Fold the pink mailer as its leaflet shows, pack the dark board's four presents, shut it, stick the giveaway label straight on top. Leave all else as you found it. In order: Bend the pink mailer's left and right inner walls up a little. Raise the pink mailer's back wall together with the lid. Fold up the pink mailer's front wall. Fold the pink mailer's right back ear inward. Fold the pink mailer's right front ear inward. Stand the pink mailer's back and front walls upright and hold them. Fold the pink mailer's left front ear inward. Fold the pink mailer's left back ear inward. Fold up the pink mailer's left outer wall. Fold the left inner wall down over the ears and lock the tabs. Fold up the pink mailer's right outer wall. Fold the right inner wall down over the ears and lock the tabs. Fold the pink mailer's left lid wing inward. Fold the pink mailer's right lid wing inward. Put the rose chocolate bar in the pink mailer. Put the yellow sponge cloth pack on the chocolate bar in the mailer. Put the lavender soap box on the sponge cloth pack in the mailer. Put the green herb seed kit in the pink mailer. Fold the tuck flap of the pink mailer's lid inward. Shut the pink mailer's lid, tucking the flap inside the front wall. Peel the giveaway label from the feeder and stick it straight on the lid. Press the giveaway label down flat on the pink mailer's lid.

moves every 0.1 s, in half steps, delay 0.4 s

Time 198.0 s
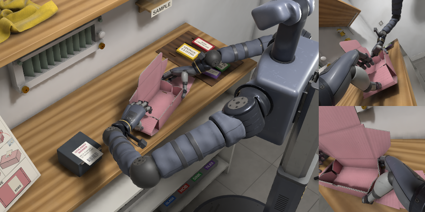C545 R530842618460561432414500551096t510488621i517615618m503612623r488614617l472604603e647802657 L504833567531576557464565433055t516494624i521425626m504425625r487424621l473422609e505778461

L478482455487478504500t500526508
L479486459485480505500t500520505
L477498457487488504500
L477506459491496502500
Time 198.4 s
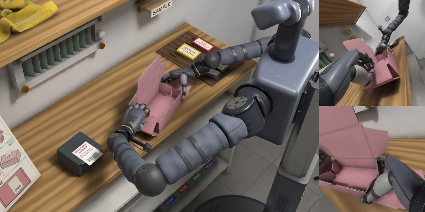C545 R529843614462561431413500549096t514487621i520613619m505611624r488614617l472604603e646803656 L502831562523576561474565429017t515456618i521425626m504425625r487424621l473422609e508777453

L485508473t500502500
L494504491498500500500
hold
hold
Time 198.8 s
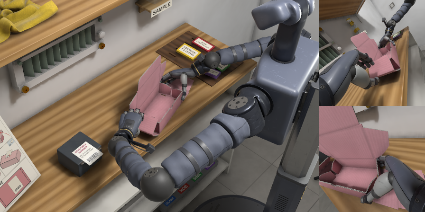C545 R529843614462561431412500548096t513487621i520614619m505611624r488614617l472604603e646803656 L497830552513582555480557420040t515480625i521425626m504425625r487424621l473422609e512770444

L507516503513498498500t500504500i500496500m500496501r500496500l500497500
L515530505527496495500l500496500
Rt499516503i499493503m500490502 L519536508532496494500m500497500
L518530512532496494500
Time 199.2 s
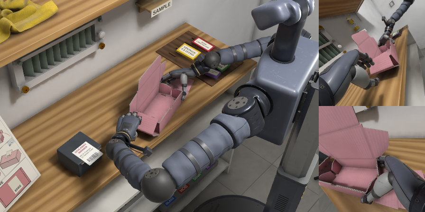C545 R529843614462561431412500548096t513487621i520614619m505611624r488614617l472604603e646803656 L495830550513583554481556419042t515481625i521425626m504425625r487424621l473422609e513769443

L518524522532500494500
L517518530530506493500
L518510536521514496500
L517502540511520498500e477522547
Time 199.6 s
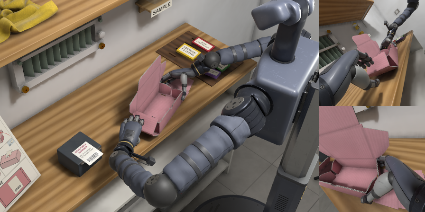C545 R529843614462561431412500548096t513487621i520614619m505611624r488614617l472604603e646803656 L498836552515572568484570430049t515485625i521421626m504421625r487421621l473418609e515776443

L517488542502522498500
L515478539498522500500
L517472538489518504500
L517472538480516508500
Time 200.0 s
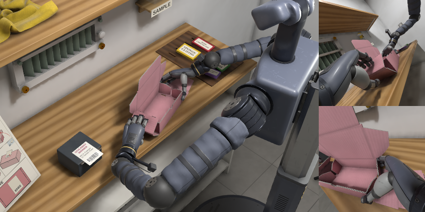C545 R529843614462561431412500548096t513487621i519614619m505611624r488614617l472604603e646803656 L503838558522557579484582445049t515485625i521421626m504421625r487421621l473418609e515787450

L516478535473512511500
R500502498 L515484531473508513500t501498500
L508490520482504509500t501495500
Lt501493500
